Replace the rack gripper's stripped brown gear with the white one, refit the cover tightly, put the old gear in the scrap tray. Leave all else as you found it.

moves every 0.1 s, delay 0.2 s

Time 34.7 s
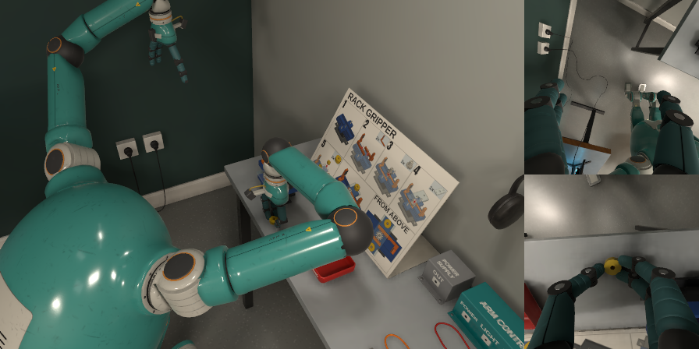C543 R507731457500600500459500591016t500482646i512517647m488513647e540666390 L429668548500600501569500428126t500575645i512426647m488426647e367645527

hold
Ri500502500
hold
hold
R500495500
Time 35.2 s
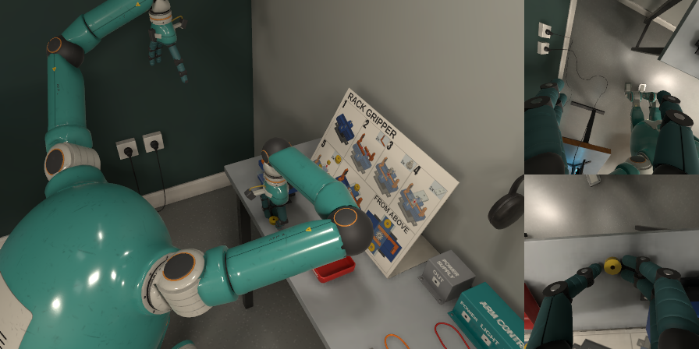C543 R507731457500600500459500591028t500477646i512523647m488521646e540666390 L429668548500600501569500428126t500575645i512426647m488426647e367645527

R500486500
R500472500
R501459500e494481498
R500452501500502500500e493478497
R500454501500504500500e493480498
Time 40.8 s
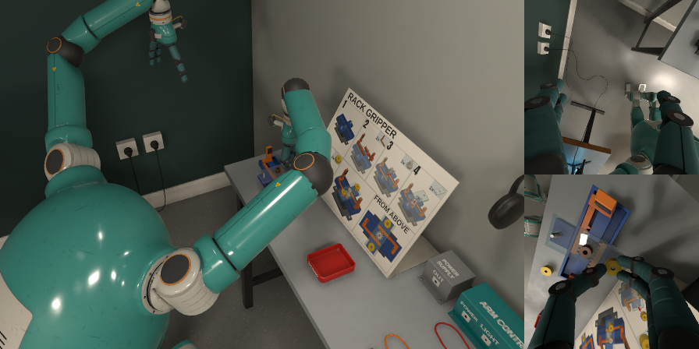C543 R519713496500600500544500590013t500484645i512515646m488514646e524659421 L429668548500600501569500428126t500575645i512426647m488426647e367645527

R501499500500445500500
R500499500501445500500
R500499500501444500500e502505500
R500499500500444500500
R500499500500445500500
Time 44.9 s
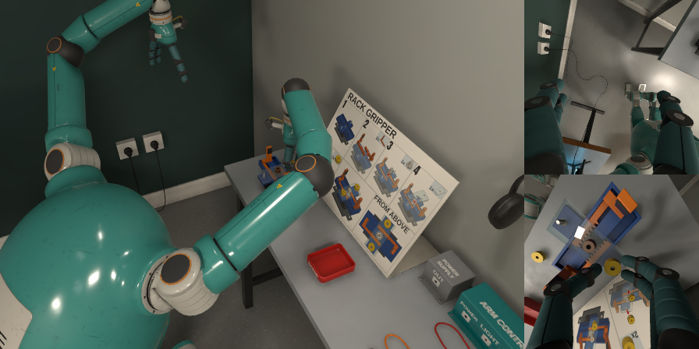C543 R519713496500600500542500591026t500478646i512521647m488521647e525660421 L429668548500600501569500428126t500575645i512426647m488426647e367645527

R500500501500555500500
R500500500500555500500e496491500
R499500501500555500500
R499500501499555500500
R500500501499554500500e495494502
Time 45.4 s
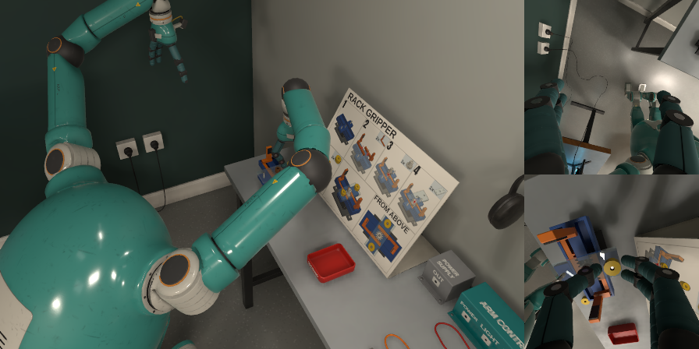C543 R519713496500600500599500510026t500478646i512521647m488521647e523656421 L429668548500600501569500428126t500575645i512426647m488426647e367645527

R501500501500554500500
R501500500500555500500e495491500
R501500500500551500500
R500499501500532500500
R500500500500511500500
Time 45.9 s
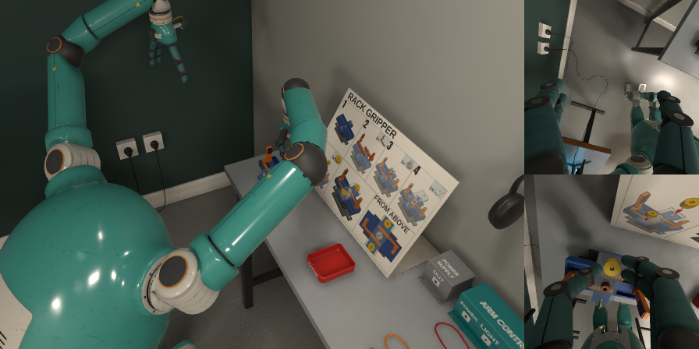C543 R519713496500600500561500421026t500478646i512521647m488521647e520652422 L429668548500600501569500428126t500575645i512426647m488426647e367645527

hold
R500500500500500500500
R500500500t500505500i500496500m500496500
Rt500506500i500495500m500495500
R500500500500499500500i500495500
R500500500500498500500i500495500m500495500
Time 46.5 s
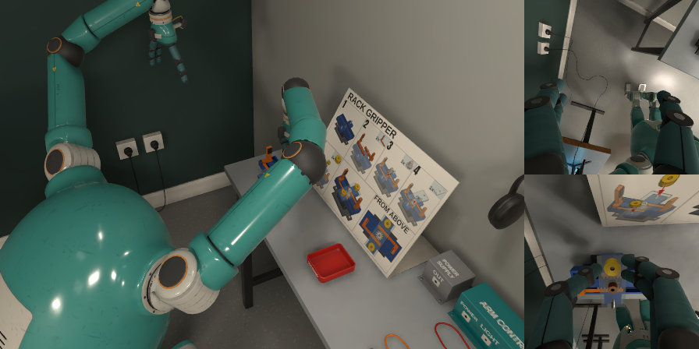C543 R519713497500600500545500411025t500478646i512521647m488521646e520651422 L429668548500600501569500428126t500575645i512426647m488426647e367645527

R500501500500497500500t500500499i500499500m500495500
R500501500500491500500m500495500
R500500500500482500500t500506498i500496498m500498499
R500500500500467500500t500512496i500492497m500495497
R500500500500453500500t500514496i500490497m500493497e503505500
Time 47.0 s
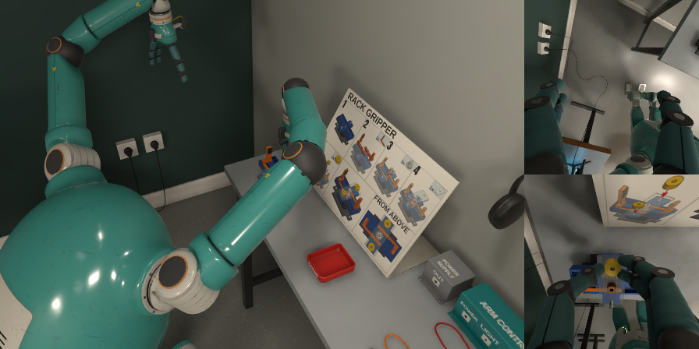C543 R519713497500600500551500414017t500481646i512517647m488515647e520652422 L429668548500600501569500428126t500575645i512426647m488426647e367645527

R500500499500447500500
R500500499501445500500t500512495i500491497m500492497
R501500499501445500500t500513494i500489496m500490496e504505498
R501500499500445500500t500515494i500488496m500489496
R500499499500445500500t500516493i500488495
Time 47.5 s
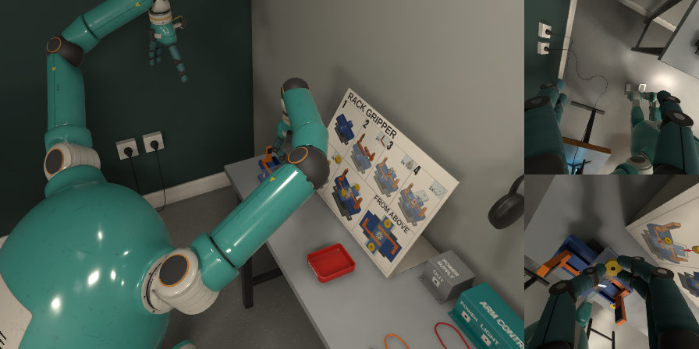C543 R519713496500600500598500481014t500484645i512516647m488515646e522655422 L429668548500600501569500428126t500575645i512426647m488426647e367645527

R501499499500446500500e504507498
R501500499501446500500
R501500500501445500500e503505499
R501499500500445500500
R501499500500445500500
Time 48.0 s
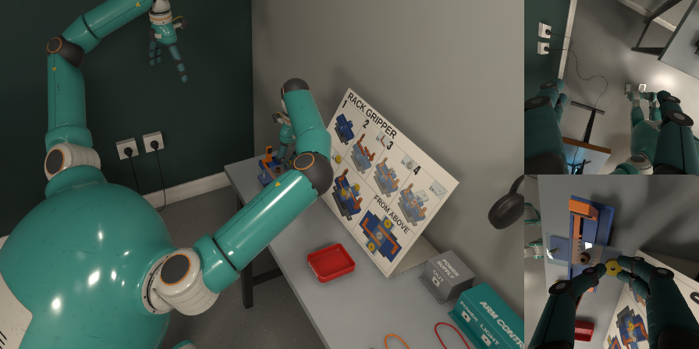C543 R519713496500600500567500574013t500484645i512515646m488514646e524659421 L429668548500600501569500428126t500575645i512426647m488426647e367645527

R501499500500445500500e501504501
R500499500500445500500
R500499500500445500500
R500499500500445501500e501505501
R500499500500445500500
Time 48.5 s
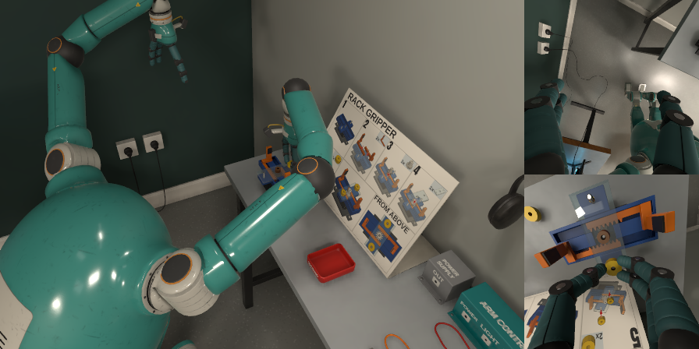C543 R520713496500600500472500596013t500485645i512516646m488514646e525662421 L429668548500600501569500428126t500575645i512426647m488426647e367645527

R500499500501445500500
R500499500500445500500t500515494m500488495e500502501
R500499500500446500500
R500499500500445500500
R500499500500445500500
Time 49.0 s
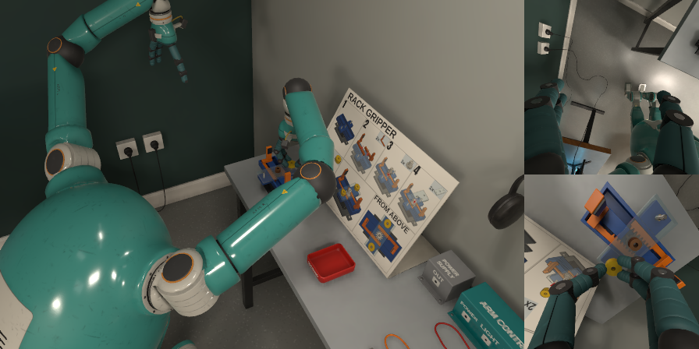C543 R520713496500600500403500525013t500485645i512516646m488514646e526665422 L429668548500600501569500428126t500575645i512426647m488426647e367645527

R500499499500446500500e500501500
R500499499501445500500
R500499499501445500500
R500499499500449500500
R500499499500468500500e500500500
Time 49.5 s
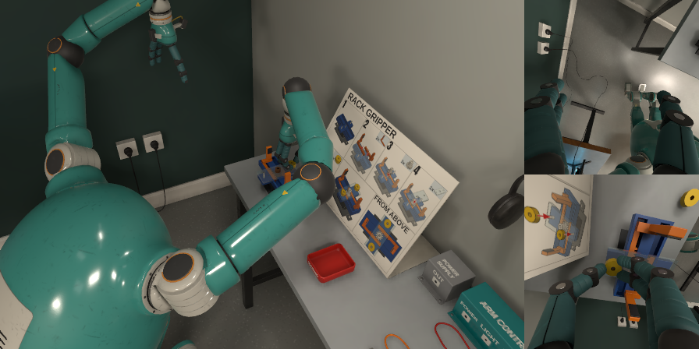C543 R520713497500600500429500430013t500484645i512515646m488514646e526667423 L429668548500600501569500428126t500575645i512426647m488426647e367645527

hold
hold
hold
Rt500512495i500491497m500491497
Rt500504499i500497499m500497499
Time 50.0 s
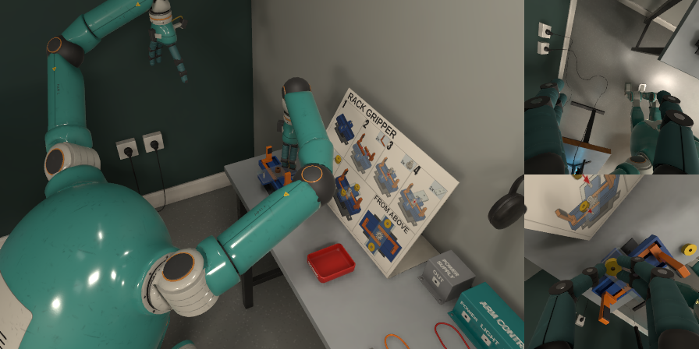C543 R520713497500600500470500405013t500484645i512515646m488514646e526668423 L429668548500600501569500428126t500575645i512426647m488426647e367645527

R501499499500502500500t500499500i500501500m500501500
R501499499500504500500t500498500i500502500m500502500
R501500499499510500500t500497500i500503500m500503500
R501500499499518500500t500496500i500504500m500504500
R501500500500533500500t500496500i500504500m500505500
R500500500500547500500e499494500
R500500499499553500500
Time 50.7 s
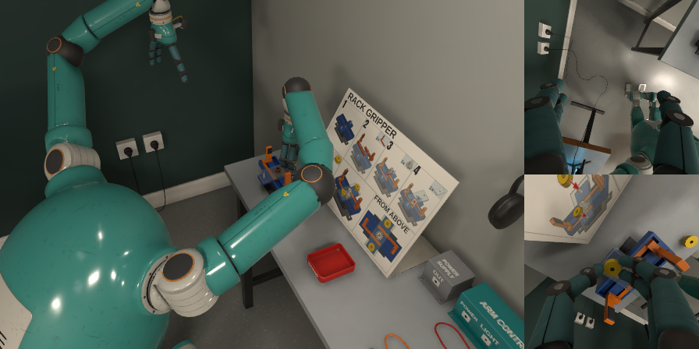C543 R520713496500600500456500410021t500480646i512518646m488517646e526668423 L429668548500600501569500428126t500575645i512426647m488426647e367645527

R500500499499555500500
R501500499500555500500
R500500500500555500500e499493499
R500500499499555500500
R500500499499555500500
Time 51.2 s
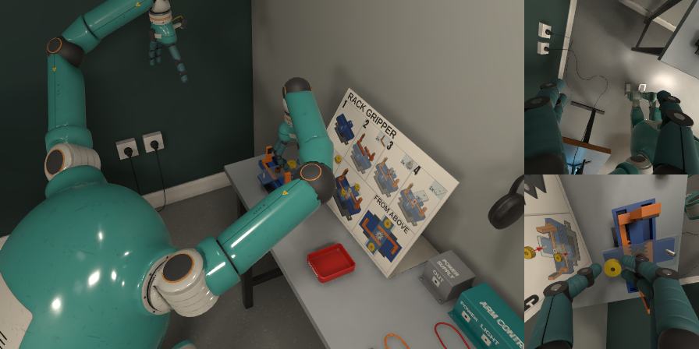C543 R520713496500600500401500484027t500477646i512521646m488521647e526666422 L429668548500600501569500428126t500575645i512426647m488426647e367645527

R500501499500555500500
R499500500500555500500e499494498
R499500500499554500500
R499500500499554500500e497493501
R499501500500555500500
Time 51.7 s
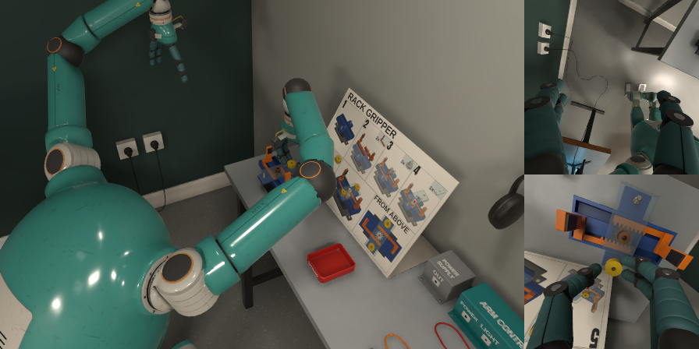C543 R520713496500600500436500577027t500477646i512521646m488521647e526663421 L429668548500600501569500428126t500575645i512426647m488426647e367645527

R499500500500555500500
R499500500499555500500e497493498
R499500500499555500500
R499500500500555500500
R500500500500555500500e497492500
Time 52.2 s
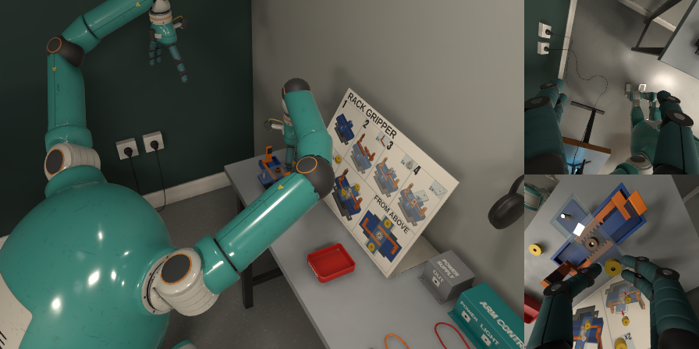C543 R520713496500600500533500594027t500477646i512521646m488521647e525660421 L429668548500600501569500428126t500575645i512426647m488426647e367645527

R500500501499554500500
R499500501499554500500
R500501501500555500500
R501500501500555499500e496492499
R500499500499555500500
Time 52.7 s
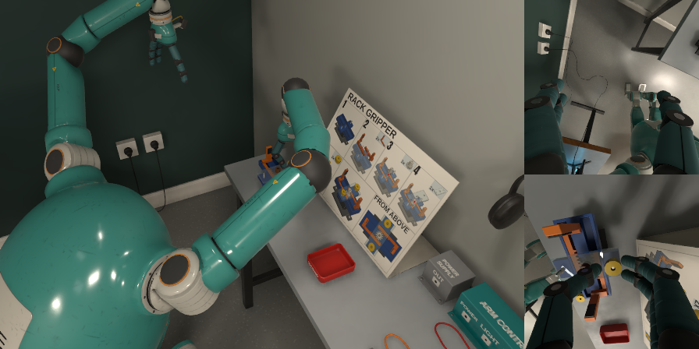C543 R519713496500600500598500521027t500477646i512521646m488521647e523657422 L429668548500600501569500428126t500575645i512426647m488426647e367645527

R500499501500555500500e495491501
R501500501500555500500
R500500500499551500500
R500501500499532500500
hold
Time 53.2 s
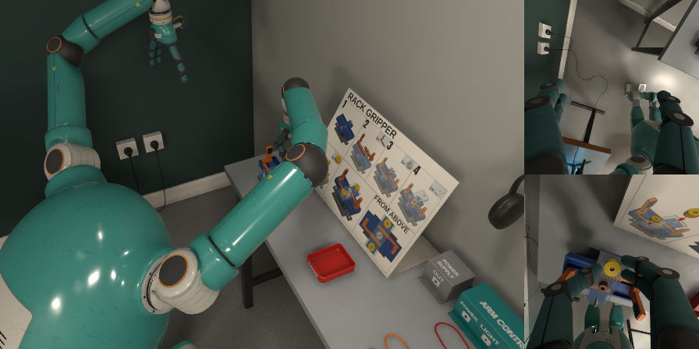C543 R519713497500600500568500427027t500477646i512521646m488521647e521653422 L429668548500600501569500428126t500575645i512426647m488426647e367645527

hold
hold
Rt500506500i500495500m500495500
hold
R500500500500498500500t500506500m500495500
R500500500500496500500i500495500m500495500
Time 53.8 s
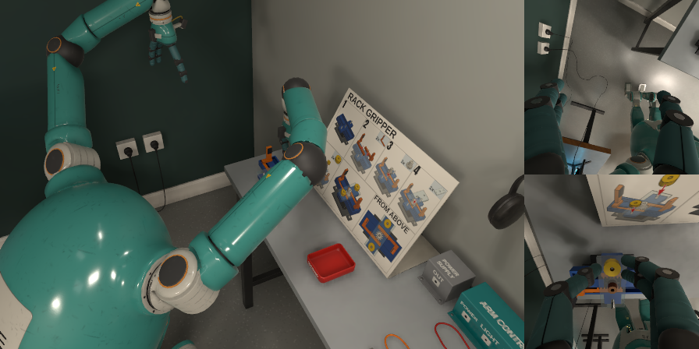C543 R519713497500600500545500411025t500478646i512521646m488521647e520652422 L429668548500600501569500428126t500575645i512426647m488426647e367645527

R500500500500491500500t500501499i500495500m500495500e499499499
R500500500501483500500i500499500m500495500
R500500499501467500500t500508497i500497498m500497498
R500500499500453500500t500514495i500493497m500493497e504506499
R500500500500447500500t500515495i500492497
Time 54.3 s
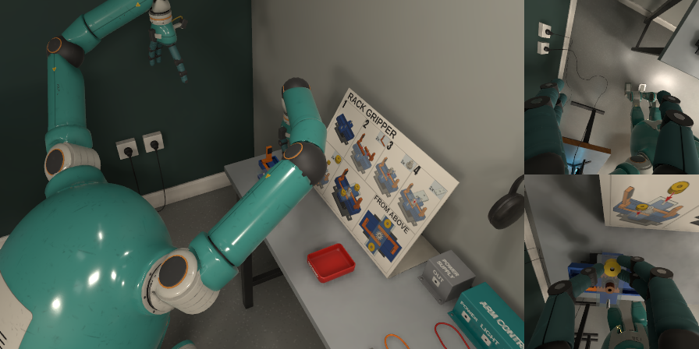C543 R519713497500600500558500418017t500481646i512516647m488515647e520652422 L429668548500600501569500428126t500575645i512426647m488426647e367645527

R500500499500445500500i500491497m500492497e504507500
R500499499501445500500t500514494i500490496m500490496
R501500499501445500500t500516494i500488496m500489496e504505498
R501499499500445500500t500516493i500488495
R501499499500445500500
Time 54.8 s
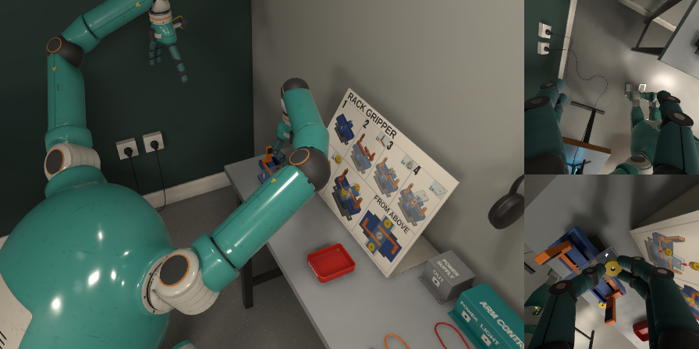C543 R519713496500600500600500501014t500484645i512515646m488515646e523656421 L429668548500600501569500428126t500575645i512426647m488426647e367645527

R501500499500446500500e503506499
R501499499501445500500
R501499499501445500500e503505501
R501499500500445500500
R501499500500446500500e501504501
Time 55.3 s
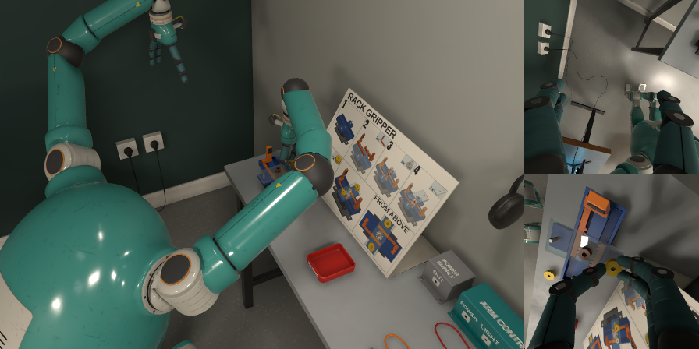C543 R519713496500600500551500586013t500484645i512515646m488514646e525660421 L429668548500600501569500428126t500575645i512426647m488426647e367645527

R500499500500446500500
R500499500500445500500
R500499500500445500500e501504500
R500499500500446501500m500488495
R500499500500445500500
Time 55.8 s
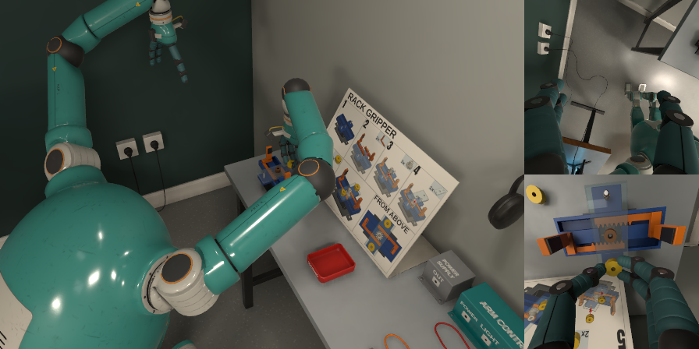C543 R520713496500600500452500588013t500485645i512515646m488515646e526663422 L429668548500600501569500428126t500575645i512426647m488426647e367645527

R500499500500445500500e500503501
R500499500500445500500
R500499500500445500500
R500499500501445500500e501503501
R500499499501445500500
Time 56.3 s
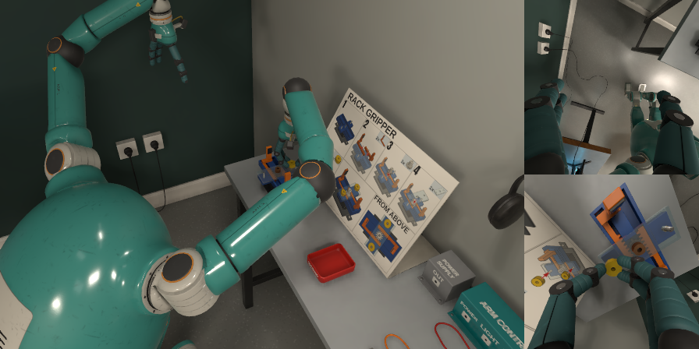C543 R520713496500600500400500505013t500484645i512515646m488515646e526665422 L429668548500600501569500428126t500575645i512426647m488426647e367645527

R500499499500445500500
R500499499500445500500e500502502
R500499499500449500500
R500499499500468500500
hold
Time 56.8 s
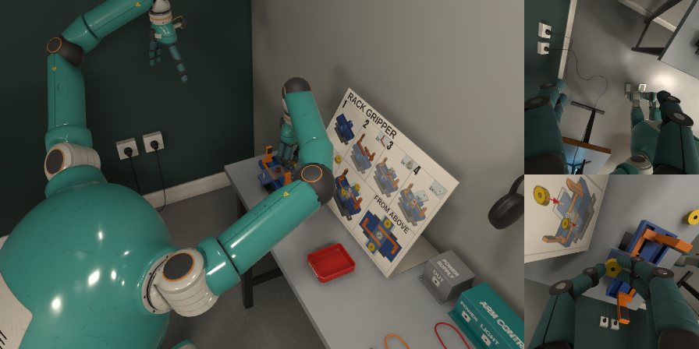C543 R520713497500600500445500417013t500484645i512515646m488514646e526668423 L429668548500600501569500428126t500575645i512426647m488426647e367645527

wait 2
Rt500508497i500494498m500494498
Rt500501500i500499500m500499500
R501499499500502500500t500499500i500502500m500502500
R501499499500504500500t500498500i500503500m500503500
R501500499500510500500t500497500i500504500m500504500
